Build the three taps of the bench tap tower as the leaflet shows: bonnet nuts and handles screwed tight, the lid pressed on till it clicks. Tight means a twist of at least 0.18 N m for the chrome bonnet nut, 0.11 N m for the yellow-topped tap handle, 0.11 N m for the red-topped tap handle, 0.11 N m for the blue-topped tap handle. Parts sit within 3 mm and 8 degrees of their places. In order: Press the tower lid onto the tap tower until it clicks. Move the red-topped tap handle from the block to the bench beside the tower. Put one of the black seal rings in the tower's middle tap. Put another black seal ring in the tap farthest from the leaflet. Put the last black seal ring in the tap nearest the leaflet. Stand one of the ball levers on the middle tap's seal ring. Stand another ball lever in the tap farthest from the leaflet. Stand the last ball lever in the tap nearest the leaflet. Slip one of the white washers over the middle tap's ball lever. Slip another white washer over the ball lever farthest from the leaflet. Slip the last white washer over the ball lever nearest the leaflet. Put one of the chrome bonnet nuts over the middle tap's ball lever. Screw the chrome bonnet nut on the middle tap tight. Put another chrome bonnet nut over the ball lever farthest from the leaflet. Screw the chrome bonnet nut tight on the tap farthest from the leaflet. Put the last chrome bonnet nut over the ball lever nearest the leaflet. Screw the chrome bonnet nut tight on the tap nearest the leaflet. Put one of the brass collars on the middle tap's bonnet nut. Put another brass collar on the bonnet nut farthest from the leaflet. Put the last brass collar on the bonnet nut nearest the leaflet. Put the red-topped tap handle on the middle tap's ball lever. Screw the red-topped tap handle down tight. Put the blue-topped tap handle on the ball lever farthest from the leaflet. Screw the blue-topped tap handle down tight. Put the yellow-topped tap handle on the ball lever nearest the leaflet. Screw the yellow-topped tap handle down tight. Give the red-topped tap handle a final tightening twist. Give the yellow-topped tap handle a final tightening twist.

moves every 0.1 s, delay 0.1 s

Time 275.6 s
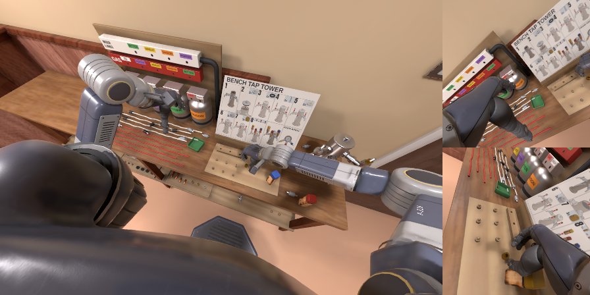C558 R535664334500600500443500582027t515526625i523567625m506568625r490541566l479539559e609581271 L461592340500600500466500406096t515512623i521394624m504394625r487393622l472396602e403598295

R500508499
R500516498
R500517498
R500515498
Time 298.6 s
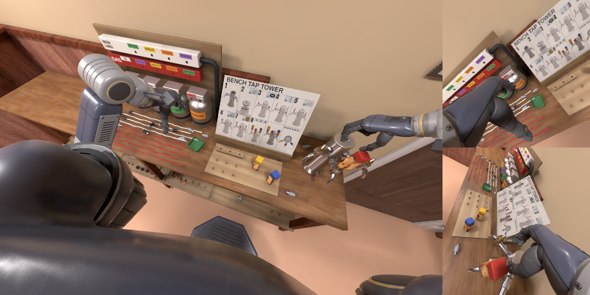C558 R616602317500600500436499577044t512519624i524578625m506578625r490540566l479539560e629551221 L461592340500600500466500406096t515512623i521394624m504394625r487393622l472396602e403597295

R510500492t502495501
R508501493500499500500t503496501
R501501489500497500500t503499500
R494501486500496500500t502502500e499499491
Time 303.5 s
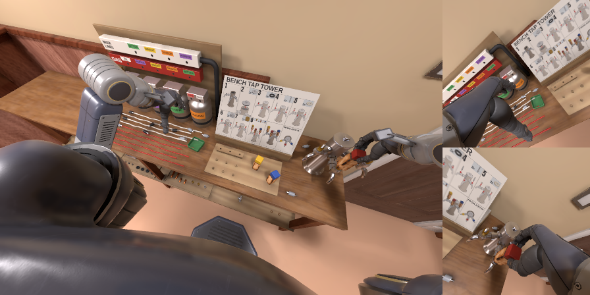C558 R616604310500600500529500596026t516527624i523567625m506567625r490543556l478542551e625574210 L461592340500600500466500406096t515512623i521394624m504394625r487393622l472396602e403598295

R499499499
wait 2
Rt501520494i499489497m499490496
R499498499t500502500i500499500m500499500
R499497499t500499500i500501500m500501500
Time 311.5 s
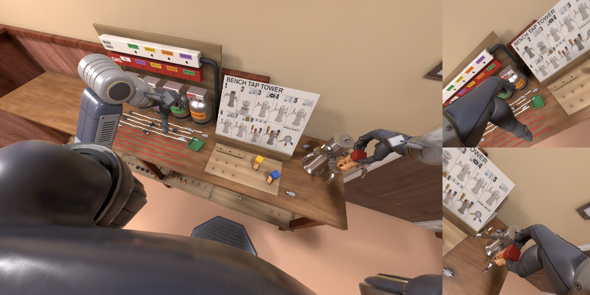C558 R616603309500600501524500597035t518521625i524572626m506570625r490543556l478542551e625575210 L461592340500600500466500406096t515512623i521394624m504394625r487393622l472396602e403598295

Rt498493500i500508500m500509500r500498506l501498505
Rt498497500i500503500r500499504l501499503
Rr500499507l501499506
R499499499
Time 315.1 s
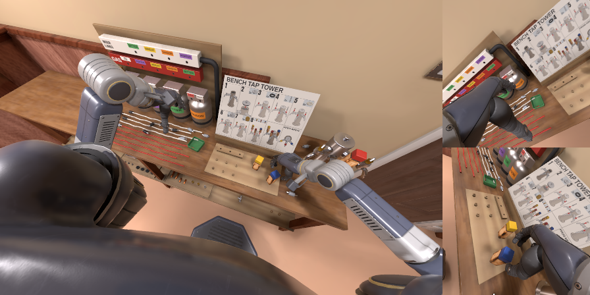C558 R563647313500600500458500591049t516515625i524578626m506579625r490540566l478539560e618594224 L461592340500600500466500406096t515512623i521394624m504394625r487393622l472396602e403597295

R498515499
R499512499
R499509499
R499507499
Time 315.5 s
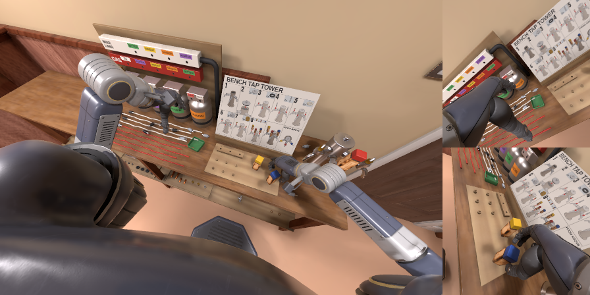C558 R562653313500600500458500591049t516515625i524578626m506579625r490540566l478539560e617597224 L461592340500600500466500406096t515512623i521394624m504394625r487393622l472396602e403597295

hold
hold
hold
Rt499505500i500494500m500495500
hold
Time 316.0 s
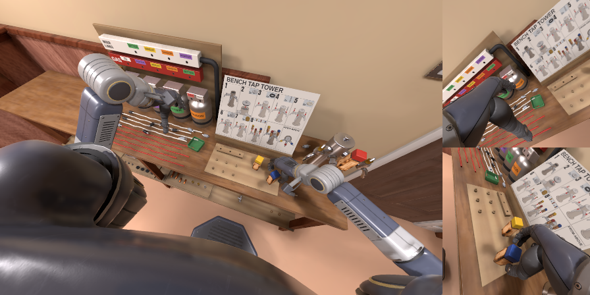C558 R562653313500600500458500591047t515516625i524577626m506578625r490540566l478539560e616597224 L461592340500600500466500406096t515512623i521394624m504394625r487393622l472396602e403597295

Rt500505500i500493500m500495500
Rt500505500i500493500m500495500
Rt500505500i500493500m500495500
Rt500505500i500493500m500495500
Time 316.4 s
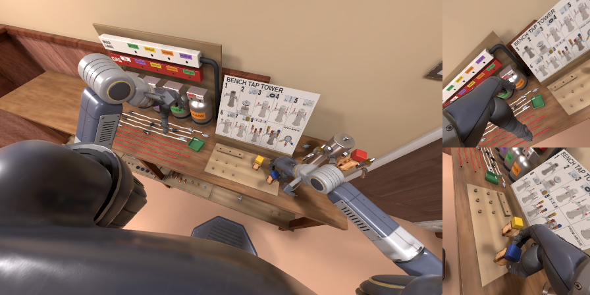C558 R562653313500600500458500591032t515522625i524568626m506570625r490540566l478539560e616597224 L461592340500600500466500406096t515512623i521394624m504394625r487393622l472396602e403597295

Rt500505500i500498500m500495500
Rt500500499i500498499m500495500
Rt500503499i499495499m500499499
Rt501511497i499492498m500497498r500500499l501501499
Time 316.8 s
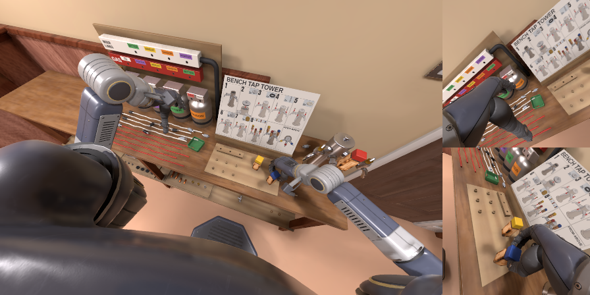C558 R562653313500600500458500591030t515522625i524566626m506567626r490540566l478539560e616597224 L461592340500600500466500406096t515512623i521394624m504394625r487393622l472396602e403597295

Rt502520495i499490497m500494497r500500497l501500497
Rt503524494i498488497m500491497l501500497
R500495499r500500497l501500497
R500487499i498488496r500500497l501500497
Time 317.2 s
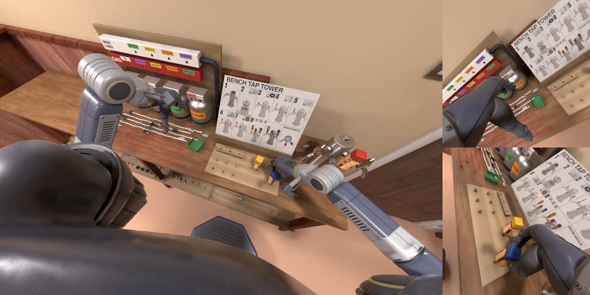C558 R562653313500600500458500591027t515525624i524566626m507567625r490540563l479539556e616597224 L461592340500600500466500406096t515512623i521394624m504394625r487393622l472396602e403597295

R505477494i498487496m499491497
R513467485500499500500r500500497l500500498
R522459476
R531454469500498500500t503521494i499487496r500501497l500501498
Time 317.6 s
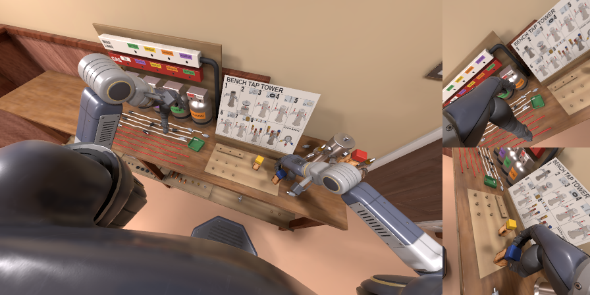C558 R568639307500600501457499590027t515524624i523566626m506567625r491540559l479539554e621589217 L461592340500600500466500406096t515512623i521394624m504394625r487393622l472396602e403597295

R537452468
R540452469499498500500
R543453471499497500500t502521494r499501499l500501499
R546453475499497500500
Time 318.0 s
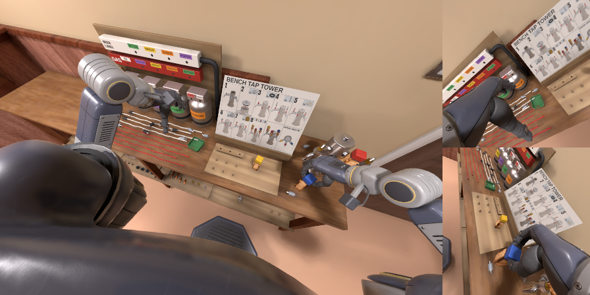C558 R585618294500600501454500589027t515524624i525565626m506567625r490541557l479540552e621572197 L461592340500600500466500406096t515512623i521394624m504394625r487393622l472396602e403597296

R549454481499497501500
R551455486500497501500r500501499l500501499e497481487
R554457495500498500500e504479502
R557459505499498500500e511480516
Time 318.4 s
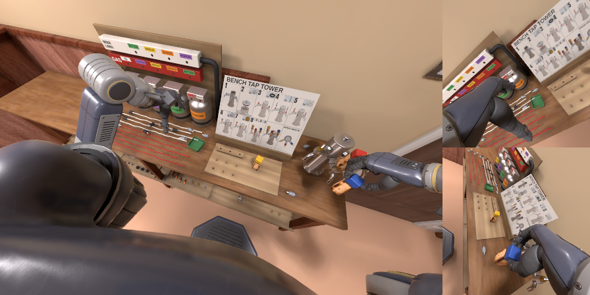C558 R607599288500600501451499587027t514524624i525565626m506567625r490542556l478542551e620564191 L462592341500600500466500406096t515512623i521394624m504394625r487393622l472396602e403597296

R556465517499497500500t503521494r500502499e516482531
R554472529e518482543
R548480538500498500500e517482550
R539487542e514487553
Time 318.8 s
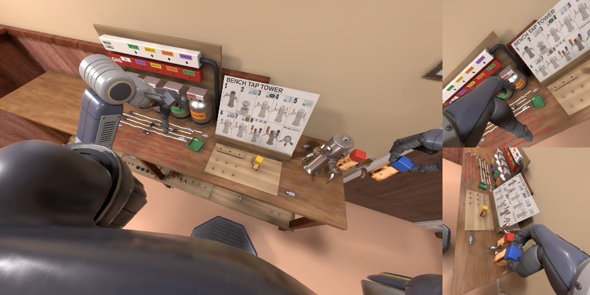C558 R631586299499600500448499585027t514524624i525565626m506567625r490543555l478542551e627556208 L461592341500600500466500406096t515512623i521394624m504394625r487393622l472396602e403598295

R528493537500499499500e507491545
R517497526e504492534
R509499514
R503500504
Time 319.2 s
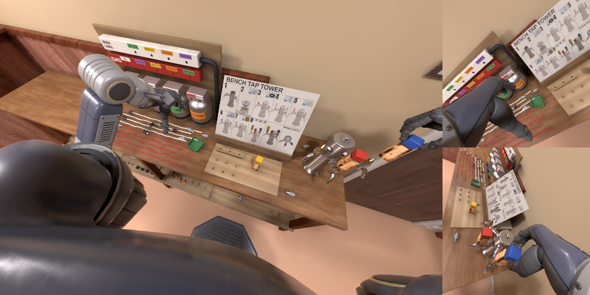C558 R640585311499600500447500585027t515524624i525565626m506567625r490543555l478542551e629553222 L461592340500600500466500406096t515512623i521394624m504394625r487393622l472396602e403598295

hold
R499500499
hold
hold
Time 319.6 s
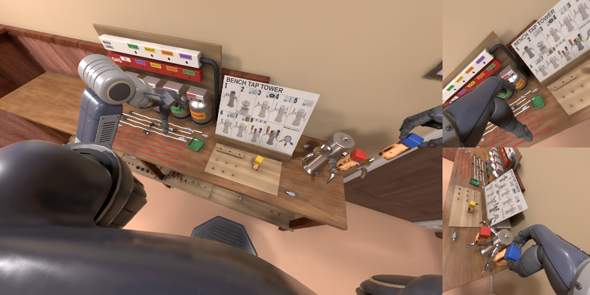C558 R640585312500600500447500585027t515524624i525565626m506567625r490543555l478542551e629553223 L461592340500600500466500406096t515512623i521394624m504394625r487393622l472396602e403598295

hold
hold
R499499499
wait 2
R498505500
R497510501
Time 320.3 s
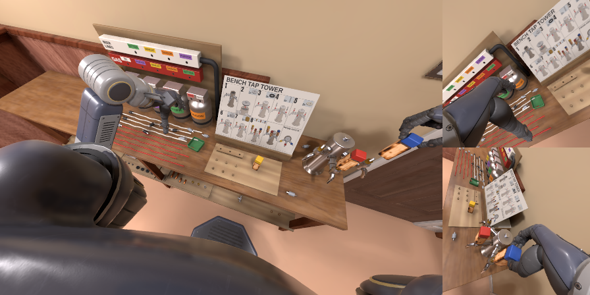C558 R640585312500600500447500585027t515524624i525565626m506567625r490543555l478542551e629554223 L461592340500600500466500406096t515512623i521394624m504394625r487393622l472396602e403598295

R497510500501500500500
R498508500
R498506499
R498505499
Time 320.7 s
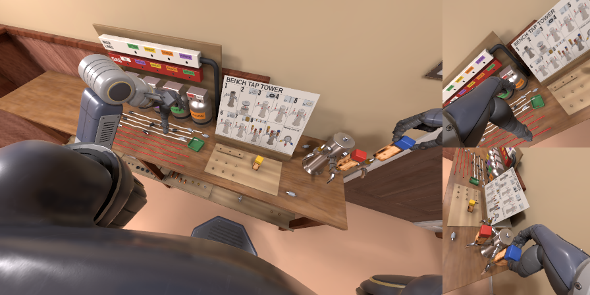C558 R639590313500600501447499585027t515524624i525565626m506567625r490543555l478542551e629557222 L461592340500600500466500406096t515512623i521394624m504394625r487393622l472396602e403598295

R499506499
R499507499
R499507499t504521494
R499507499
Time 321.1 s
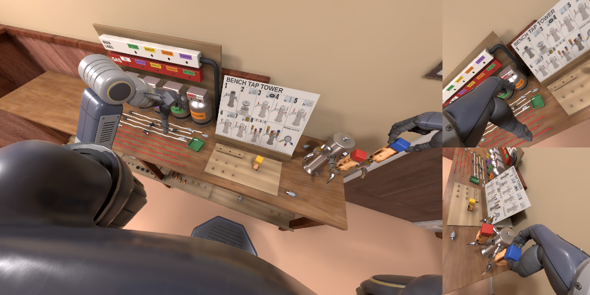C558 R639593313500600501447499585027t515524624i525565626m506567625r490543555l478542551e629559222 L461592340500600500466500406096t515512623i521394624m504394625r487393622l472396602e403598295

R499506499
R499504499
R499503499
R500502499500503500500
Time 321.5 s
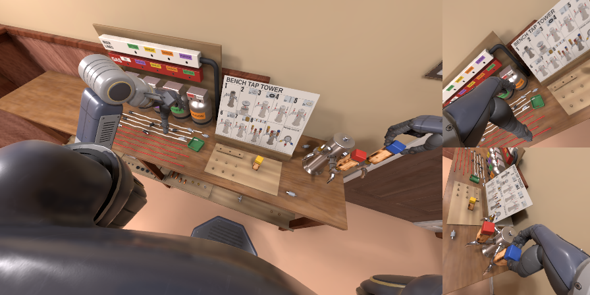C558 R639595313500600501447499585027t516524624i525565626m506566625r490543555l478542551e629560222 L461592340500600500466500406096t515512623i521394624m504394625r487393622l472396602e403598295

R500502499500516500500e499498486
R500502499500530500500
R500501499500534500500e497491475
R500502499500530501500
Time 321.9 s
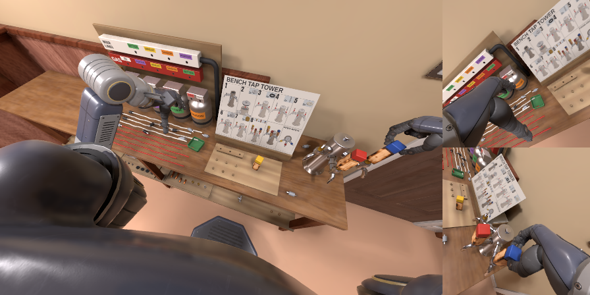C558 R640595313500600501474499597027t515524624i525565626m506566625r490543555l478542551e628557214 L461592340500600500466500406096t515512623i521394624m504394625r487393622l472396602e403597295

R499502499501518501500e499490490
hold
R500501499500501500500
R500501499
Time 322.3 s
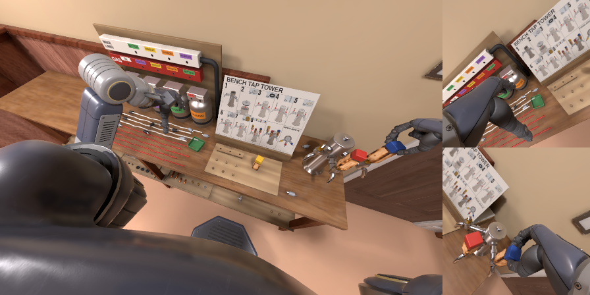C558 R640595313500600502496498600027t515524624i525565626m506566625r490543555l478542551e628555211 L462592340500600500466500406096t515512623i521394624m504394625r487393622l472396602e403598296

R500499499
hold
R499500499
hold
R499499499
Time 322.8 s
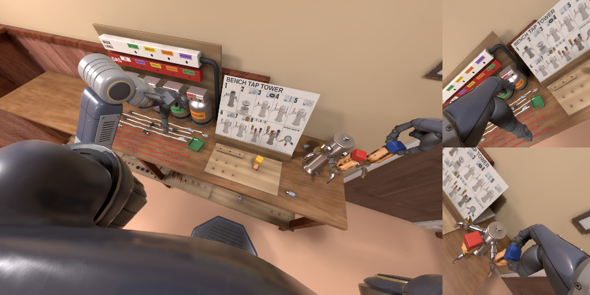C558 R640595313500600501496499600027t515524624i525565626m506566625r490543555l478542551e628554211 L461592340500600500466500406096t515512623i521394624m504394625r487393622l472396602e403597296

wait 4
Rt501512497i498493498m500495498
Rt500501500i500499500m500499500
Rt500499500i500501500m500501500
Rt500498500i500503500m500503500
Rt500497500i500504500m500504500
Rt500494500i500510500m500507500r500499502l500499501
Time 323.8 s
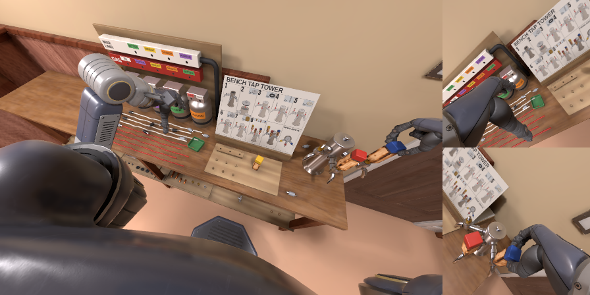C558 R640595313500600501496498600032t515521624i524568626m507569625r490543555l478542551e628554211 L461592340500600500466500406096t515512623i521394624m504394625r487393622l472396602e403597296

Rt500493500i500511499m500509500r500498504l500498504
Rt500496500r500496505l500499503
Ri499503500r500498506l501499505
hold
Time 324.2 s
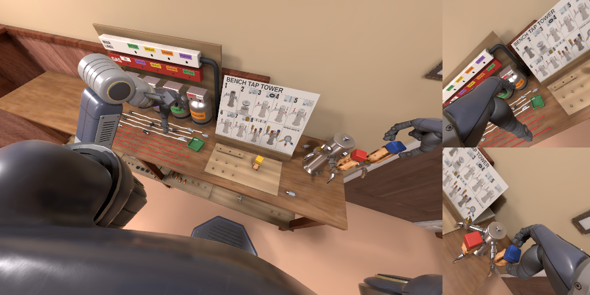C558 R640595313500600502496498600048t515515625i524579625m507578625r490540560l478540554e628554211 L461592340500600500466500406096t515512623i521394624m504394625r487393622l472396602e403597295

R496498502l500500503
R489496509499500500500r500500502l500500502
R486496514r500500502l500500502
R488498516r500500502
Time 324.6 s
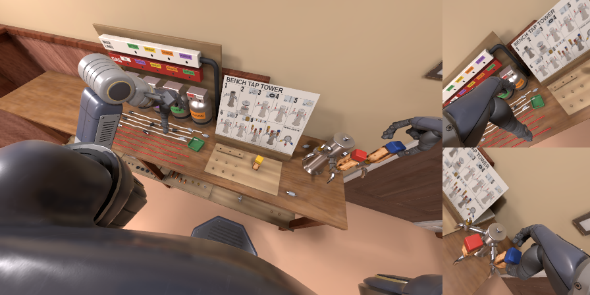C558 R637594316499600501496499600049t515515625i523579626m507578625r490540564l478540558e628553214 L461592340500600500466500406096t515512623i521394624m504394625r487393622l472396602e403597296

R493499516
R499499517t500504500l500499501
R506499516t500505499e501495517
R513499513500500499500t498506499e501498516
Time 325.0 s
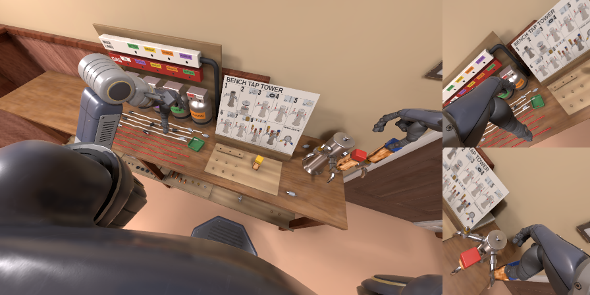C558 R635594323499600500496500600052t518511625i523579626m507578625r490540566l478539559e629552221 L461592340500600500466500406096t515512623i521394624m504394625r487393622l472396602e403597296

R518499506t496506499e501503512
R519500498t495503500e500503503
R517501489e500503496
R512500483t496498500e500504491
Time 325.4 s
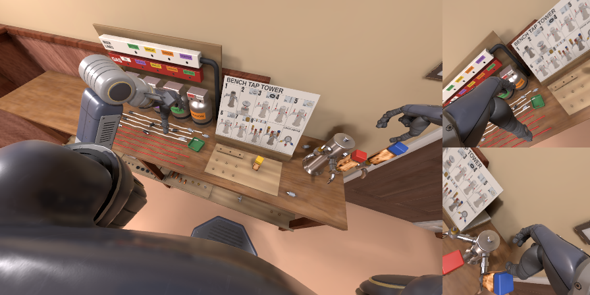C558 R642594325500600500496500600043t516520624i523579626m507578625r490540566l478539560e629553223 L461592340500600500466500406096t515512623i521394624m504394625r487393622l472396602e403598295

R505500481e499502486
R498500481t499495500e499502485
R492500483t501494501e498500484
R486500487
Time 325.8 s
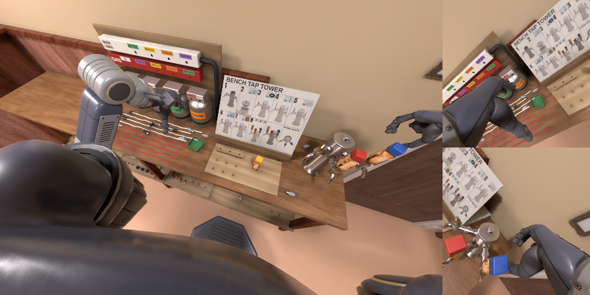C558 R644594318500600500496500600045t512518624i523579626m507578625r490540566l478539560e628554216 L461592340500600500466500406096t515512623i521394624m504394625r487393622l472396602e403598296

R482499493t503496501
R481498500t504497500
R483499507t504499500
R487499513t504501500
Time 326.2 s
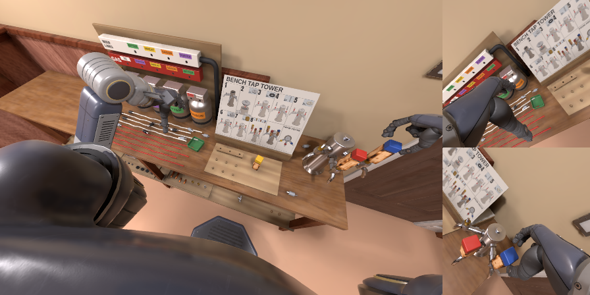C558 R637594316500600500496500600053t513511624i523579626m507578625r490540566l478539560e628553214 L461591340500600500466500406096t515512623i521394624m504394625r487393622l472396602e403597296

R492499517t503504500
R499499518t503506500
R506500516t501507500e501496517
R513500512t499508500e501498515 Le501500499
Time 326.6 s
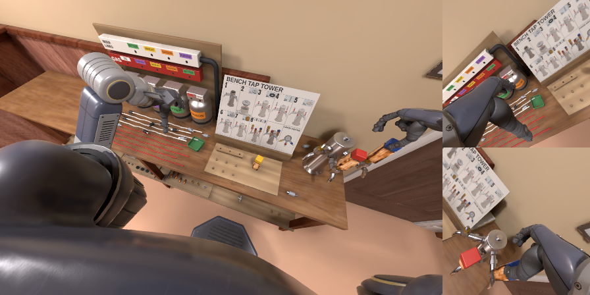C558 R635594323500600500496500600053t519511625i523579626m507578625r490540566l478539560e629552221 L461591340500600500466500406096t515512623i521394624m504394625r487393622l472396602e403597296

R518499506t496507499
R519500498t496504499
R517501490t495501500
R512500483
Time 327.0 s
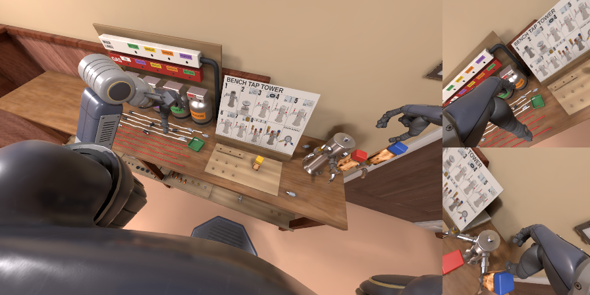C558 R642595325500600500496500600043t517521624i523579626m507578625r490540566l478539560e629553223 L461592340500600500466500406096t515512623i521394624m504394625r487393622l472396602e403598295

R505500480t496495501
R498499481t498495500
R492499483t500494500e498498484
R486500487t501494500
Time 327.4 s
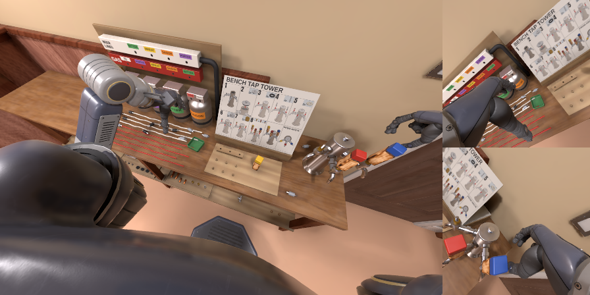C558 R644595318500600500496500600045t512519624i523579626m507578625r490540566l478539560e628554216 L461592340500600500466500406096t515512623i521394624m504394625r487393622l472396602e403598295

R482500493t503495500
R481499500
R483499507t504499500
R487499513t504501500
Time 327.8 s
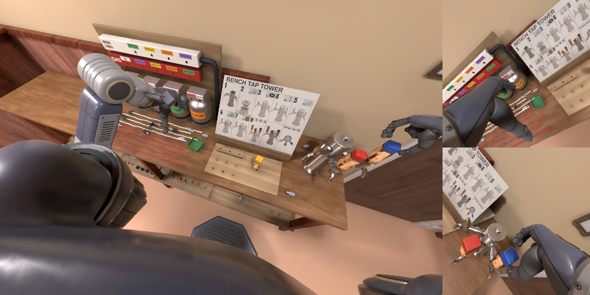C558 R637595316500600500496500600052t513511624i523579626m507578625r490540566l478539560e628553214 L461592340500600500466500406096t515512623i521394624m504394625r487393622l472396602e403597296

R492499517t504504500
R499499518t503506500e502497519
R506499517t501507500e501496517
R513500512t499508500
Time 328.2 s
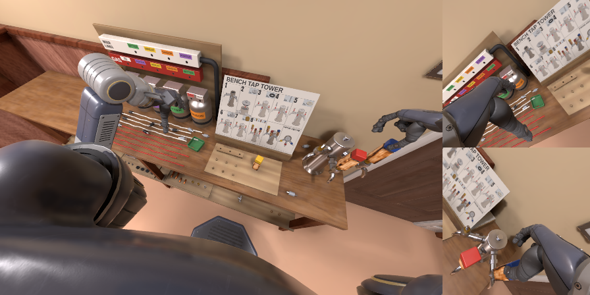C558 R635595323500600500496500600053t519511624i523579626m507578625r490540566l478539560e629552222 L461592340500600500466500406096t515512623i521394624m504394625r487393622l472396602e403598296

R517499505t496507500
R519499497t496504500
R517500490t495501500
R512500484t495498500
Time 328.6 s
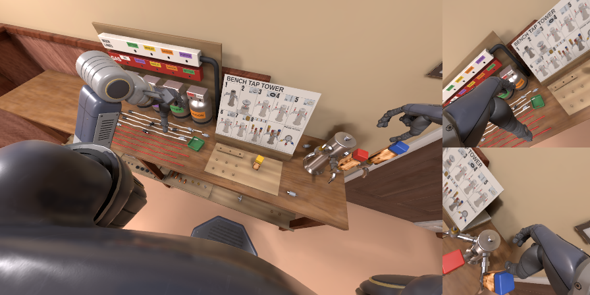C558 R642594325500600500496500600042t518521624i523579626m507578625r490540566l478539560e629553223 L461591340500600500466500406096t515512623i521394624m504394625r487393622l472396602e403597296

R505500480t496494501
R498500480t497494500
R497500483t499493500e499499487
R502500486t501494500e499498491
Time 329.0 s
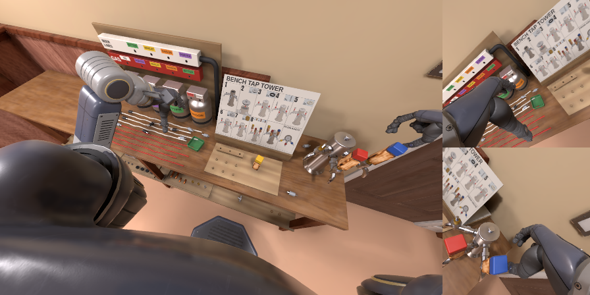C558 R644594317500600500496500600046t512518624i523579626m507578625r490540566l478539560e628553216 L461591340500600500466500406096t515512623i521394624m504394625r487393622l472396602e403597296

R503501489500499500500
R495502490500498500500t502499500
R488501492500496500500t502501500
R486501495500495500500t502502500
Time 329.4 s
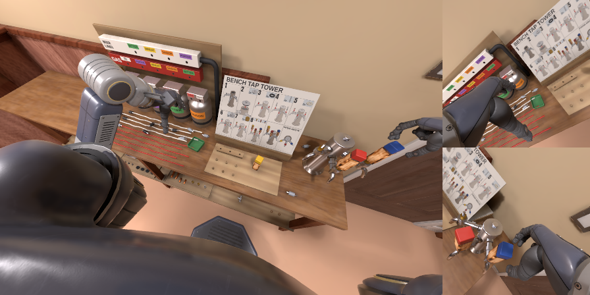C558 R643596313500600500494500600050t514513624i523579626m507578625r490540566l478539560e628555212 L461592340500600500466500406096t515512623i521394624m504394625r487393622l472396602e403598296

R489501497500496500500
hold
R498500499
hold
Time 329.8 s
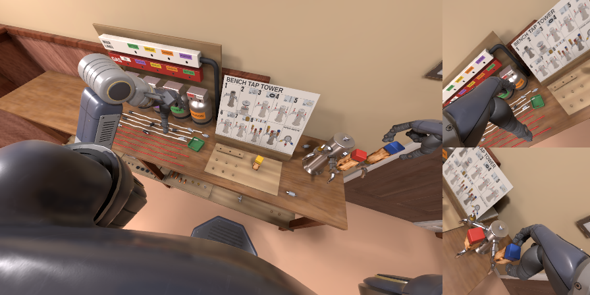C558 R640597312500600500489500599048t515515624i523579626m507578625r490540566l478539560e628556212 L461592340500600500466500406096t515512623i521394624m504394625r487393622l472396602e403598296

hold
R498498500500489500500t500505500i500494499m500495500
R498498500500480500500
R499499500500485500500i500495500m500495500
Rt500504500i500496500m500495500
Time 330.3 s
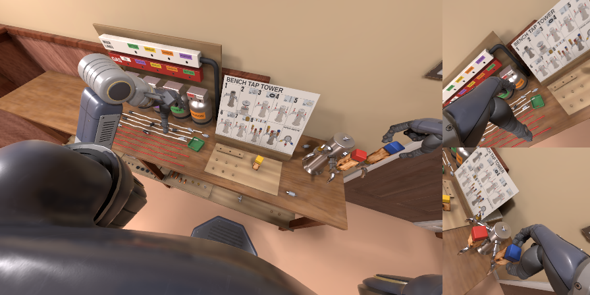C558 R640596312500600500472500596040t515519624i523573625m507574625r490540566l478539560e628559216 L461592340500600500466500406096t515512623i521394624m504394625r487393622l472396602e403598296

Rt500504500i500496500m500495500
Rt500504500i500495500m500495500
Rt500504500i500496500m500495500
Rt500504500i500496500m500495500
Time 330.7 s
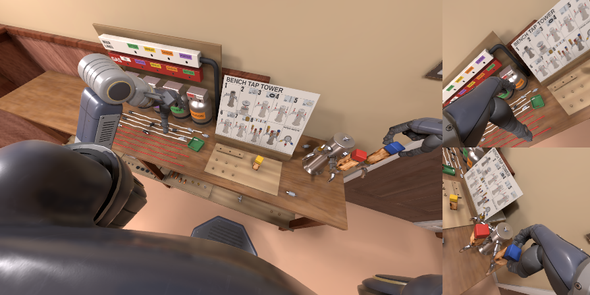C558 R640596312500600500470500595031t515523624i523569625m507568625r490540566l478539560e628559216 L461592340500600500466500406096t515512623i521394624m504394625r487393622l472396602e403598296

Rt500501500i500499500m500499500
R499499499500503500500t501514497i499494499m499494498r500500499l501500499e500495498
R499499499500516500500t502527492i499488497m499489495r500500497l501500497e499491491
R499499498500529500500t503536486i498483494m499484492
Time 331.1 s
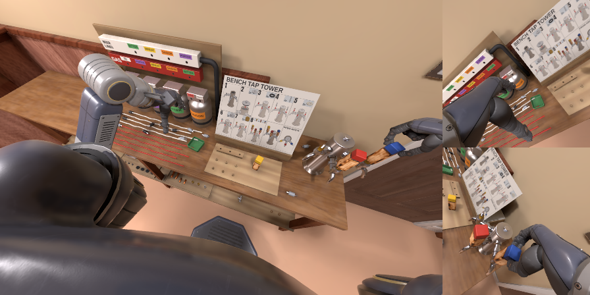C558 R639596312500600500480500598027t515525624i523567626m506567625r490540564l479539559e628557213 L461592340500600500466500406096t515512623i521394624m504394625r487393622l472396602e403598295

R499499498500536500500t503534487r500500497l501500497e497479485
R499499499501539500500t504535487i498482494m499482493r500500497l501501497
R498499499501539500500e497468500
R498499500500539500500t504535486r500500497l500500498e499478507
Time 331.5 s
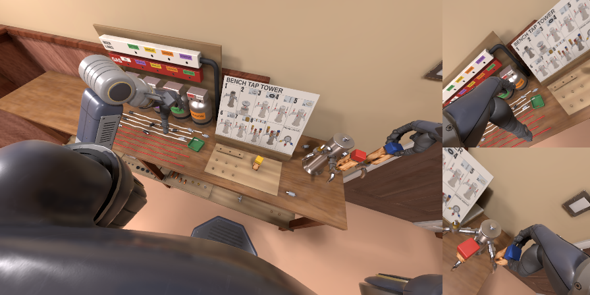C558 R640597312500600500536500593026t515525624i524566625m506566625r490540561l479540555e627546209 L461592340500600500466500406096t515512623i521394624m504394625r487393622l472396602e403598295

R498499500500540500500m500482492l500500498e503499517
R499499500500544501500r500501497l500500498
R500499500500548501500
R499499500500549500500
